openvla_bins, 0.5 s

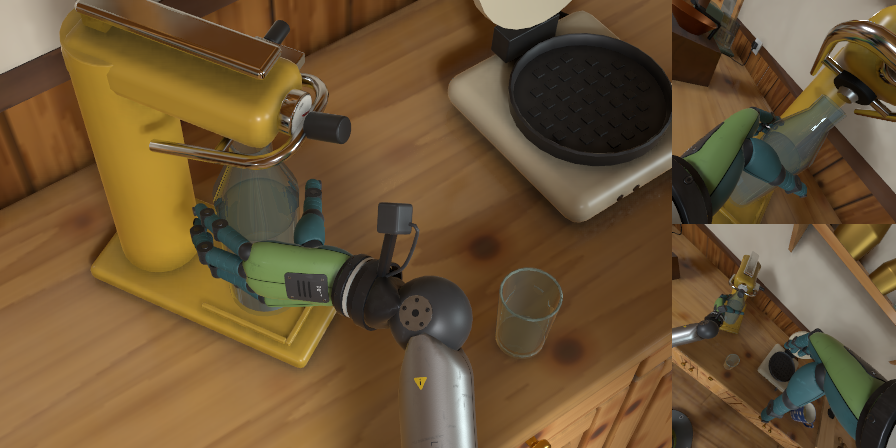R 328 -133 745, 1 57 82, -70 -58 42, 96, tips 15 -12 123, 21 106 124, 4 106 125, -13 107 122, -28 104 102. L -77 -19 1081, -30 -60 74, 95 -25 18, 96, tips 16 11 123, 21 -103 125, 4 -105 126, -13 -103 121, -28 -102 104. Camera 1042, -1 -57 -82

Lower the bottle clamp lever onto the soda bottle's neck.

128 128 128 128 128 128 255 128 128 128 128 128 128 128 128 128 128 128 128 128 128 128 154 160 78 110 104 142 255 128 128 128 128 127 128 128 128 128 128 127 128 128 128 128
